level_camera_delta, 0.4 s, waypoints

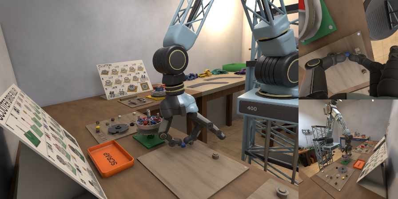R 90 304 540, 11 99 1, 99 -11 12, 5, tips 0 -18 158, 30 120 161, 0 11 161, -30 120 161. Base. Camera 321, -2 26 97, 100 9 0

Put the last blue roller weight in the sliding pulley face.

R500487500500500500495t500506497i500488509m500492495r500487509 B500500500
